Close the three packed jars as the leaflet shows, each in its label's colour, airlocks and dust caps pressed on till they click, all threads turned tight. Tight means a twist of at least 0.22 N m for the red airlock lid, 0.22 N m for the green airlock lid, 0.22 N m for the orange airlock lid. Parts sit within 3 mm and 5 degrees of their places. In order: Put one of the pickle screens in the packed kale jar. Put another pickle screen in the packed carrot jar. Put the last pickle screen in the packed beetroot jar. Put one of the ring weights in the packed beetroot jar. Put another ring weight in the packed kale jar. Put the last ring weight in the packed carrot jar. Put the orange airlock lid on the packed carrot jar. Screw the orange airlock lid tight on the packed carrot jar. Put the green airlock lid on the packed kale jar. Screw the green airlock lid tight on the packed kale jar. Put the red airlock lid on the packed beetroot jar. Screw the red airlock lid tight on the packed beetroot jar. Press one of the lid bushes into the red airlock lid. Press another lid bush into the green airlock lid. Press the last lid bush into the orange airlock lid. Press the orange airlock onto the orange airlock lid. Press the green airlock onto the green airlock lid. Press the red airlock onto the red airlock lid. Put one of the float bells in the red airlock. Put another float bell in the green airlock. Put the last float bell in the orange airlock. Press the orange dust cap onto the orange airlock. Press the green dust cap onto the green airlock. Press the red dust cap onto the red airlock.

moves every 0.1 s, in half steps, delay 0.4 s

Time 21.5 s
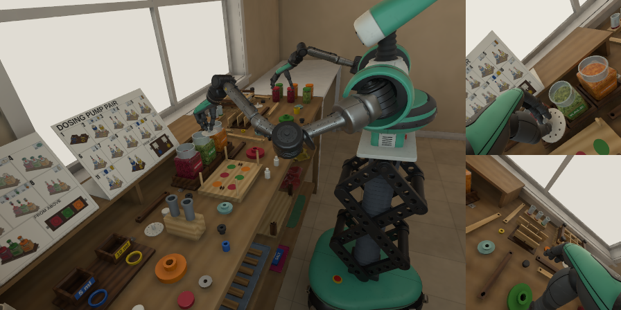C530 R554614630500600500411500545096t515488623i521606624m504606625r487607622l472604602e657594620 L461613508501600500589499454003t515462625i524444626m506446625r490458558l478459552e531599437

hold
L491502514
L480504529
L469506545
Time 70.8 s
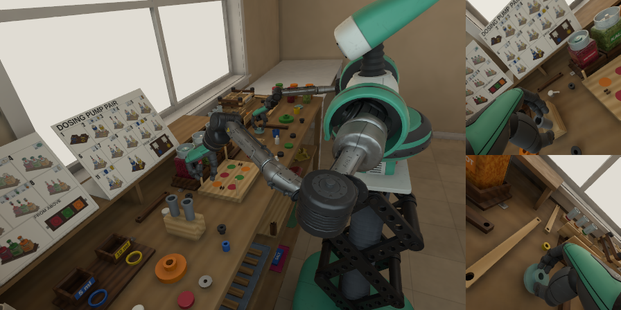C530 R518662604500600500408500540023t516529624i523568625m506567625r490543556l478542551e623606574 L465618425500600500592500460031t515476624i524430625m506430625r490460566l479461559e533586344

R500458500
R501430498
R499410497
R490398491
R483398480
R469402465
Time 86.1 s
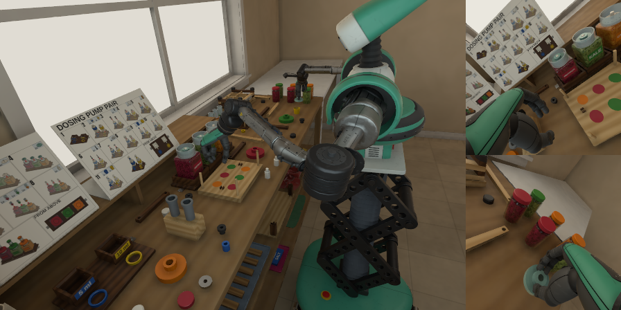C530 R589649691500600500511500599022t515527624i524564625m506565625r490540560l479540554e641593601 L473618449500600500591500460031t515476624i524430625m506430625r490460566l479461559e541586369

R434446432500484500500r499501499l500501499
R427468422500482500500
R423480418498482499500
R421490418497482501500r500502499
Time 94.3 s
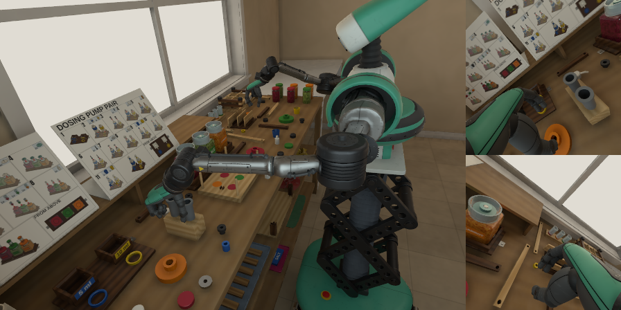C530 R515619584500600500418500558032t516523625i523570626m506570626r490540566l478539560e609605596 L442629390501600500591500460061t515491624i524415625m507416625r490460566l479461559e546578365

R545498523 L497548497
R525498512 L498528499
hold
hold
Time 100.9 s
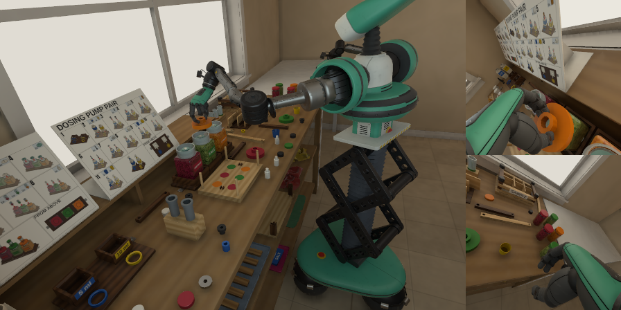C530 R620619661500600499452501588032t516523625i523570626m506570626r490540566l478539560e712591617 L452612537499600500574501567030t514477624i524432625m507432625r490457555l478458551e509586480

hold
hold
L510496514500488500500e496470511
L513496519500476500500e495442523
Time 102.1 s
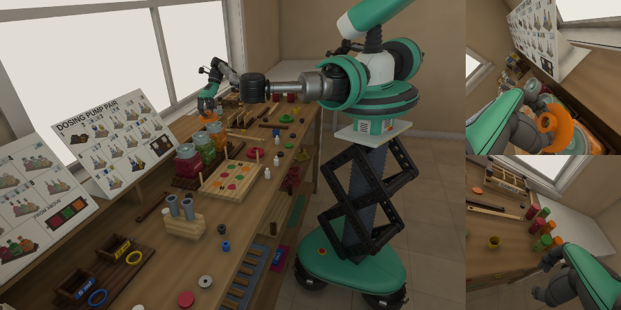C530 R627619663500600500455500589032t516523625i523570626m506570626r490540566l478539560e718590617 L457612551499600500557500582030t514477624i524432625m506432625r490457555l478458551e509571495

L512494514501488498500
L505498504500496500500
hold
L498500499
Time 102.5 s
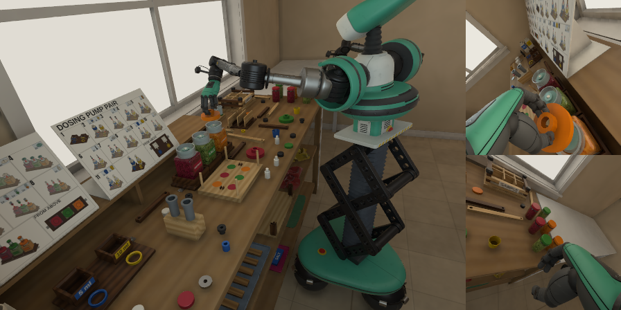C530 R627619663500600499455501589032t516523625i523570626m506570626r490540566l478539560e718592617 L459611554499600500537500593030t514477624i524432625m506432625r490457555l478458551e511563504

hold
hold
hold
hold
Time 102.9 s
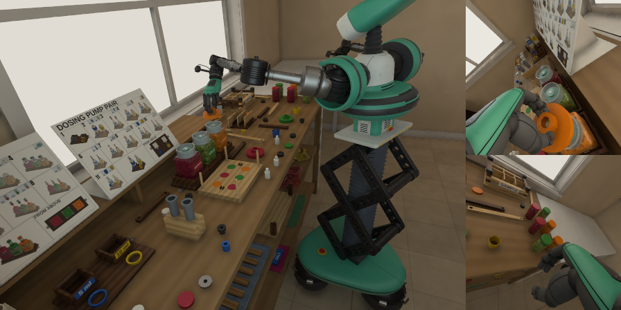C530 R627619663500600499455501589032t516523625i523570626m506570626r490540566l478539560e718591617 L461610556500600500532500595030t514477624i524432625m506432625r490457555l478458551e512562507

L500514500499500502500
L501530503499500504500
L501542503
L499542502
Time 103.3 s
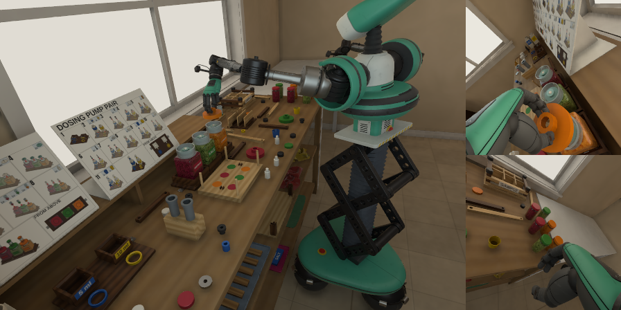C530 R627619663500600499455501589032t516523625i523570626m506570626r490540566l478539560e718591617 L461610557500600500532500595030t514477624i524432625m506432625r490457555l478458551e512562508

L499532502
L499522502
L502514501
L500512500t504478494
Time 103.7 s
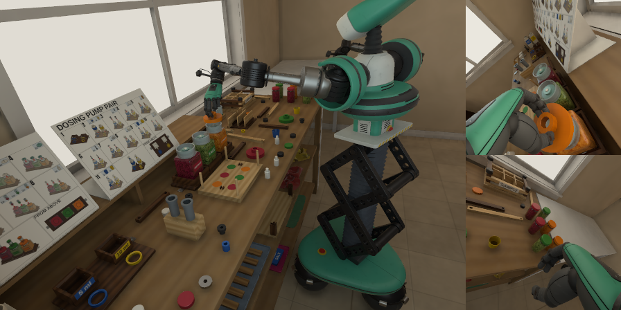C530 R627619663500600499455501589032t516523625i523570626m506570626r490540566l478539560e718591617 L461617557498600499532502595030t514477624i524432625m506432625r490457555l478458551e512564508

L500510500
L500510500
hold
L500502500
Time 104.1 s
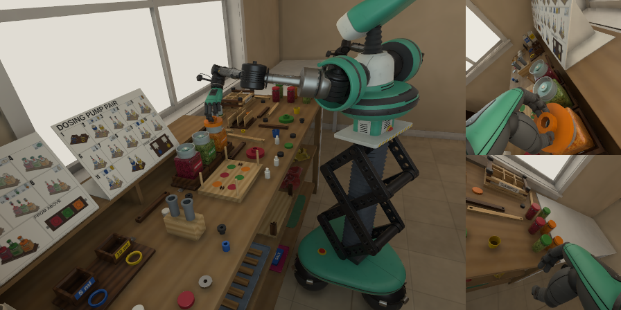C530 R627619663500600499455501589032t516523625i523570626m506570626r490540566l478539560e718591617 L461622557498600499532501595030t515477624i524432625m506432625r490457555l478458551e511566508

hold
hold
L500502500500520500500t501478494
L500502500500546500500e496488461
L500502500500574500500
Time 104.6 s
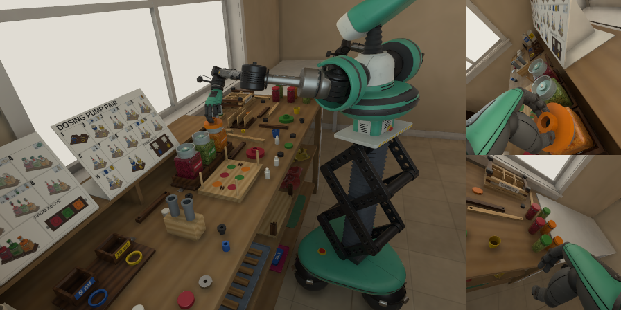C530 R627619663500600499455500589032t516523625i523570626m506570626r490540566l478539560e718591617 L461623557498600499532501595030t516477624i524432625m506433625r490457555l478458551e511567508

L500504500501594498500
L502504501501604498500
L502504501501608498500
L504504501501608498500
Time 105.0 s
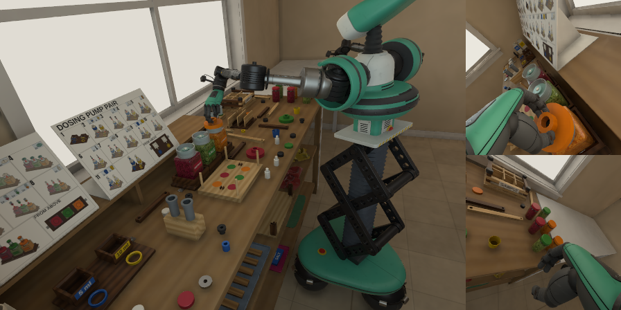C530 R627619663500600499455501589032t516523625i523570626m506570626r490540566l478539560e718591617 L461623557498600500551502586030t516477624i524432625m506433625r490457555l478458551e511566504

L504504501501608498500t500479494i498513496
L506504502503608499500
L506504502503606499500
L506504502503602499500
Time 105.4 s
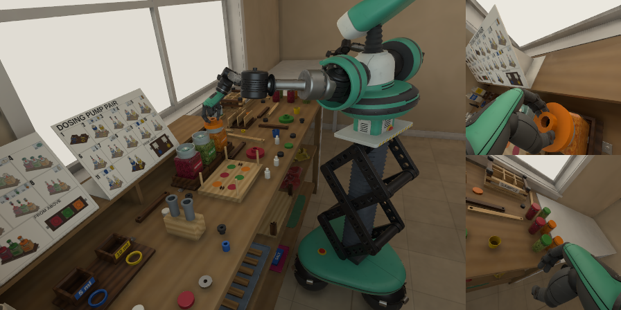C530 R627619663500600499455501589032t516523625i523570626m506570626r490540566l478539560e718591617 L460623557499600501596501528030t516477624i524432625m506432625r490457555l478458551e511567485

L506504502503600499500
L504504501503596499500
L504504501503594499500
L504504501501594498500
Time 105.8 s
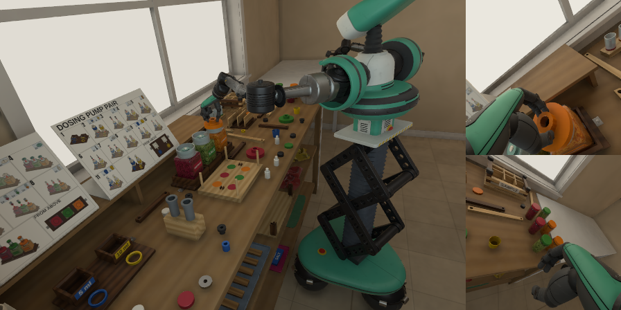C530 R627619663500600499455501589032t516523625i523570626m506570626r490540566l478539560e718591617 L460623557500600501589501455030t515476624i523431625m506431625r490457555l478458551e515573468

Re499500502 L502502501501596498500e481484546
L502502501501598498500
L502502501501602498500
L502500501501598498500
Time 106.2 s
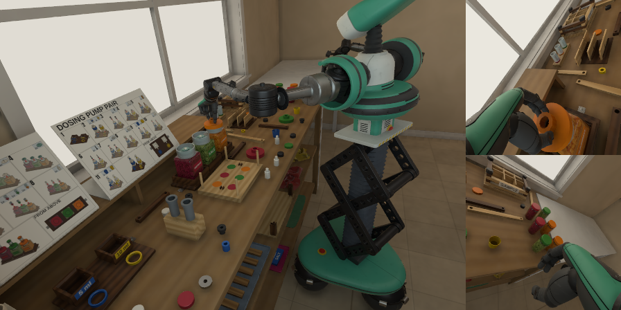C530 R627619663500600499455500589032t516523625i523570626m506570626r490540566l478539560e718591617 L460624557500600501533501405030t514476624i523432625m506432625r490457555l478458551e515575466

L502500501501580498500
L502500501501556498500
L502500501501528498500e496496545
hold
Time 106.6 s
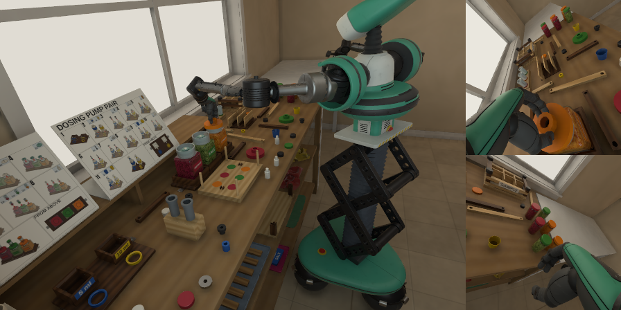C530 R627619663500600499455500589032t516523625i523570626m506570626r490540566l478539560e718591617 L460624557501600500471500404030t514477624i523432625m506432625r490457555l478458551e512572477

hold
hold
L503498499t501487497i499507498m500506498
Lt500498500i500501500m500501500
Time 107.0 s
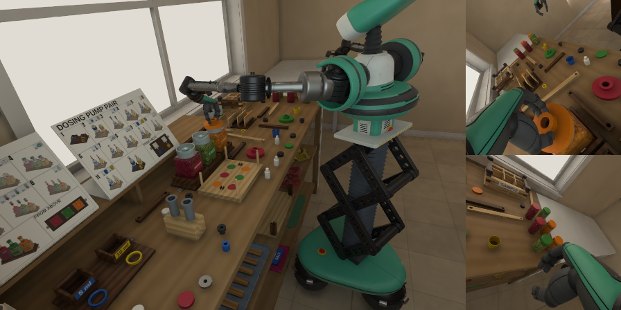C530 R627619663500600499455501589032t516523625i523570626m506570626r490540566l478539560e718591617 L460624557502600500441501419030t515477624i523432625m506433625r490457555l478458551e509572492

L501496498499500502500t500501500i500499500m500499500
L499494497499496504500t500501500i500498500m500498500
L499496497499478504500t500501500i500498500m500498500
L501498498499456502500t500502500i500498500m500498500
L501500498499428502500t500506500i500494500m500493500r500502502l500501502
L501500498500408500500t500504500i500493500r500501503l500501503
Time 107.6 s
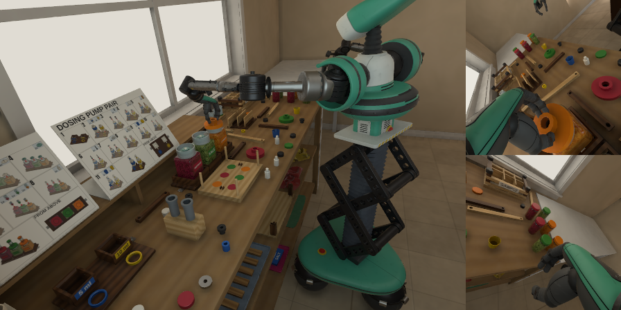C530 R627619663500600499455501589032t516523625i523570626m506570626r490540566l478539560e718591617 L460624557501600500441500419033t515479624i523431625m506431625r490457555l478458551e509572492

L503498499502400501500i500495500m501495500r500502507l501502506
L504500501501402503500l500501504
L503500503499404502500r500501503
L501498503500406500500r500500502l500500502
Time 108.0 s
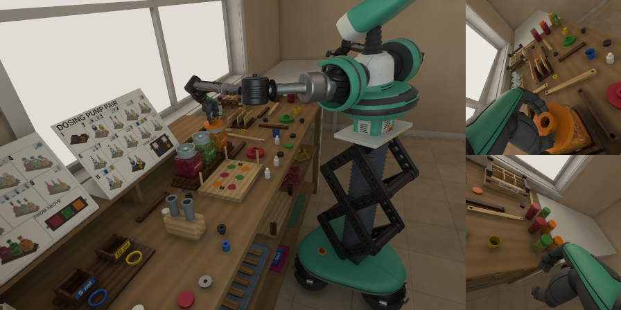C530 R627619663500600499455501589032t516523625i523570626m506570626r490540566l478539560e718591617 L460624557500600498476498403042t515483624i523426625m506426625r490458557l478459552e511572481

L499500502500404500500r500500502
Re500502500 L500500500499402502500e498488508
L500500500499398502500r500500502l500500501
L498498499497396503500r500500502
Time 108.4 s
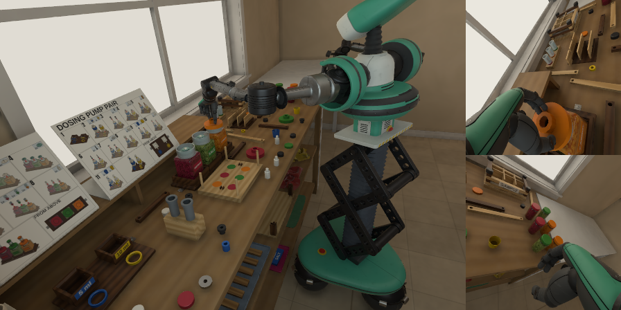C530 R627619663500600499455501589032t516523625i523570626m506570626r490540566l478539560e718591617 L460624557500600499545499410046t515484624i523423625m507423625r490460562l478460556e515574466

L498502499496394501500l501500501
L498500499497392501500l501501501e479462584
L498500499497392501500
L499498497496392501500l500501501
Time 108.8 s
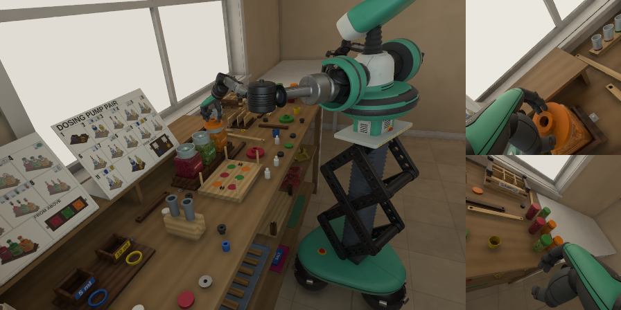C530 R627619663500600499455501589032t516523625i523570626m506570626r490540566l478539560e718591617 L461623557501600500592500461046t515484624i523423625m507423625r490460565l478460558e515573466

L501500498496392501500e493478611
L500498500496392501500
L499496502496402501500
L502498501498422499500
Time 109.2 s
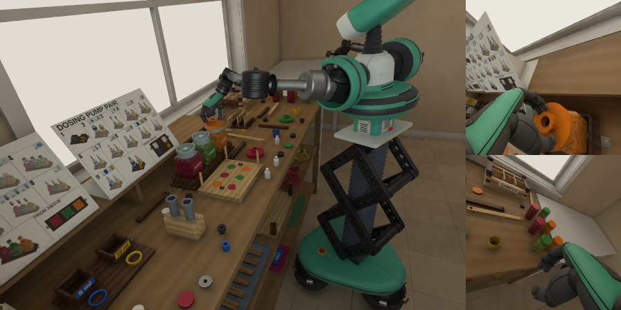C530 R627619663500600499455500589032t516523625i523570626m506570626r490540566l478539560e718591617 L460623557500600501590500544046t515484624i523423625m507423625r490460566l479461559e511566487

L504500499498448499500
hold
hold
L500498500501500498500
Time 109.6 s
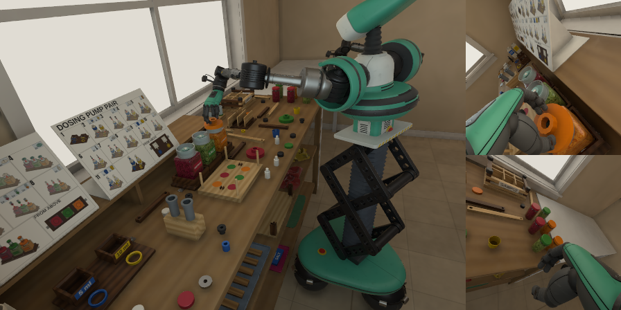C530 R627619663500600499455501589032t516523625i523570626m506570626r490540566l478539560e718591617 L460623557499600500547501588046t515484624i523423625m507423625r490460566l479461560e511564503

hold
L500500500500500500500
hold
hold
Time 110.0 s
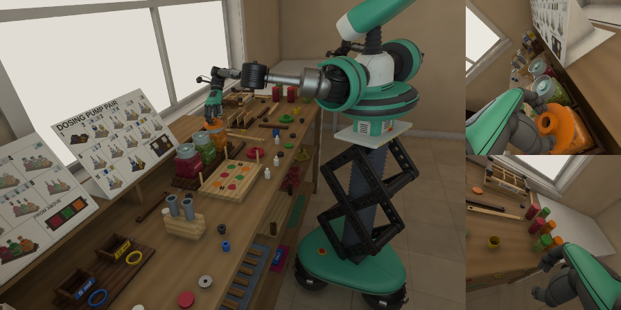C530 R627619663500600499455500589032t516523625i523570626m506570626r490540566l478539560e718591617 L461623557500600499532501595046t515484624i523423625m507423625r490460566l479461560e511566509

L500500500t500495500i500505500m500505500
hold
Lm500505500
L500502500t500496500i500504500m500505500
Li500504500m500505500
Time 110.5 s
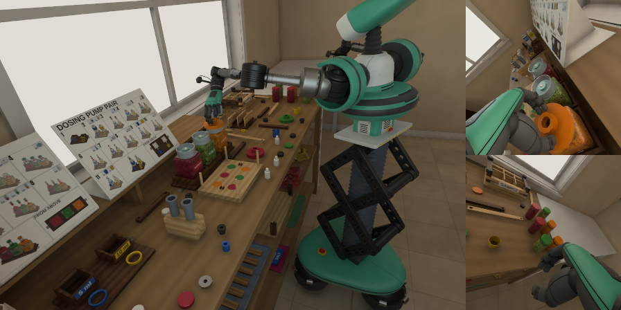C530 R627619663500600499455501589032t516523625i523570626m506570626r490540566l478539560e718591617 L461624557500600499532501595046t515484624i523423625m507423625r490460566l479461560e511566509

Lt501500500i500504500m500505500
Lt500502500i500502500m499500500
L500500500502504501500t501490498i500504499m500505498r500500499l500500499
L499500502502522501500t502478495i499508498m499509496r500500497l501500497
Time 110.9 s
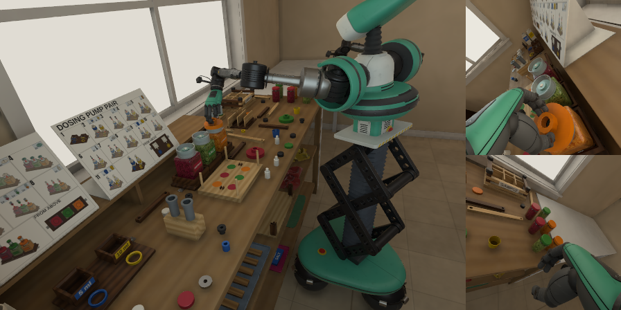C530 R627619663500600499455501589032t516523625i523570626m506570626r490540566l478539560e718591617 L461624557500600499532501595036t515479624i523428625m507429625r490460566l479461560e511566509

L500500500501544498500t503471491i499513496m500514494e497486463
L498500499501572498500t502473492i499514496r500500497l501499497
L498502499500592500500i499515496m500514495r500500497l501499497
L500502500502604501500
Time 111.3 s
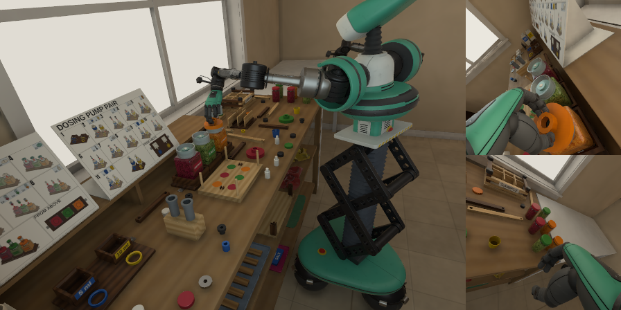C530 R627619663500600499455501589032t516523625i523570626m506570626r490540566l478539560e718591617 L461624557500600500538500593031t515477624i523431625m506431625r490460565l479461559e511566507

L500502500503606499500i498514496r500500497l500500498e506512397
L500502500501606498500r500500497l500500498
L501502503500606500500
L503502503502606501500t503473491r500499498l500499498
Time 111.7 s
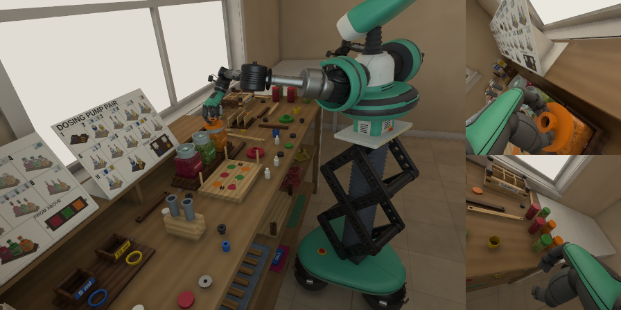C530 R627619663500600499455501589032t516523625i523570626m506570626r490540566l478539560e718591617 L460624557500600500578500562030t515476624i524432625m506432625r490460561l479460555e510564496

L504502501503606499500
L504502501501602498500
L504502501501598498500t503474492r499499499l500499499
L504502501503596499500
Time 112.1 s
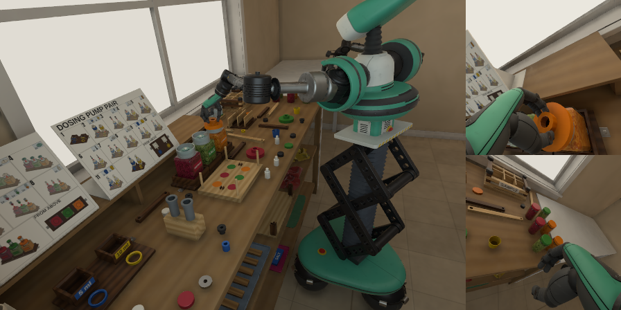C530 R627619663500600499455501589032t516523625i523570626m506570626r490540566l478539560e718591617 L460624557500600499600500490030t515477624i524432625m506432625r491460559l479460553e512569476

L502502501503594499500
L502502501501594498500r500499499
L502500501501594498500
L502500501501598498500
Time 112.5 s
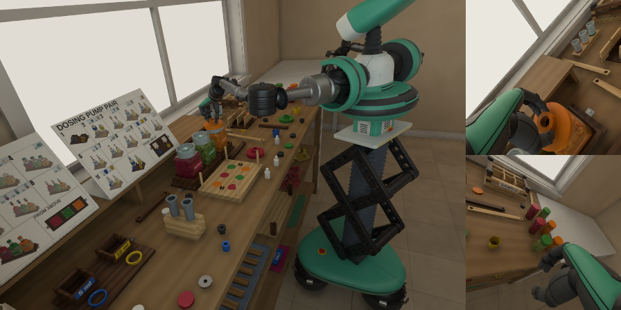C530 R627619663500600499455501589032t516523625i523570626m506570626r490540566l478539560e718591617 L460624557499600499568500427030t515476624i524431625m506432625r490459557l479459551e516575465

L500500500501602498500
L500500500501598498500e478488600
L500498500502580501500
L501498498502554501500
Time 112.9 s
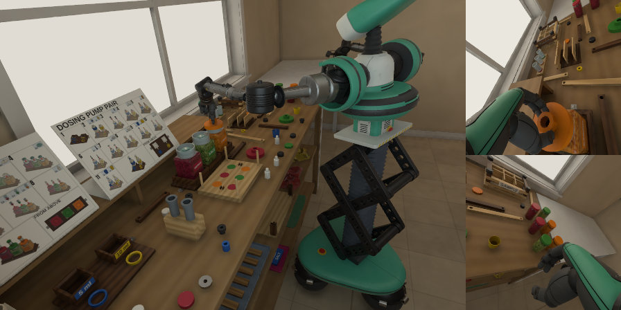C530 R627619663500600499455501589032t516523625i523570626m506570626r490540566l478539560e718591617 L460624557500600500507500400030t515476624i524431625m506432625r490458556l478459551e514574469

L501498498500528500500t501473491r500499499
hold
hold
Lt500477493i498512497m500511496
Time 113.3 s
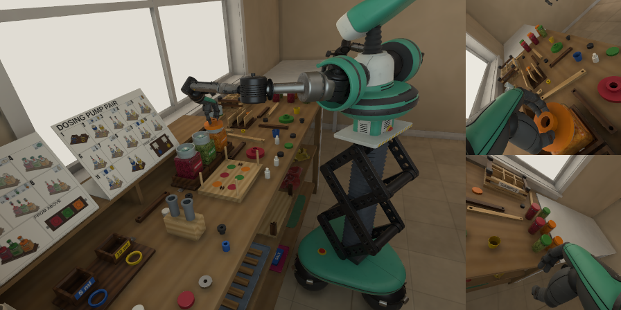C530 R627619663500600499455501589032t516523625i523570626m506570626r490540566l478539560e718591617 L460625557500600500447500415030t516476624i524431625m506432625r490458556l478459551e510572487

L501496498t500490498i499505499m500505499
Lt500501500i500499500m499500500
L501496498500496500500t500501500m500499500
L501496498500478500500t500502500i500499500m500499500
L501498498500456500500t500502500i500498500m501498500
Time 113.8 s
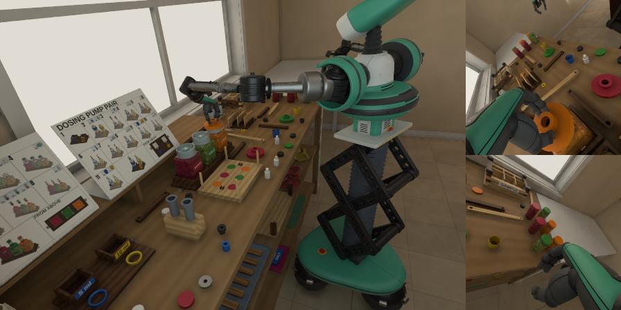C530 R627619663500600499455501589032t516523625i523570626m506570626r490540566l478539560e718591617 L460625557500600500441500419030t516476624i524431625m506432625r490457556l478459551e509573492

L501500498499430502500t501504500i500496500m500496499r500500501
L503500499499410502500t500506500i500493500m500492499r500501502l501502503
L503500499500402500500t499504500i500496500r500502506l500502505
L504500501502402501500m500496500r500501504l500501504
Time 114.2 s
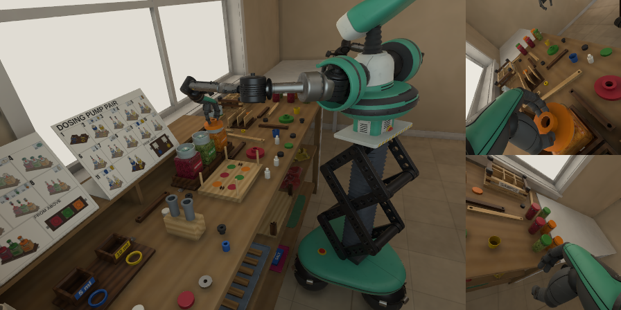C530 R627619663500600499455501589032t516523625i523570626m506570626r490540566l478539560e718591617 L460624557500600500450500414035t516479624i524429625m506430626r490457556l478459551e510573489

L503500503502404501500r500503504l500501502
L503498503501406503500m500501500r500502504l500500502
L501498503499404502500
Re502500501 L500500500500402500500e498488508
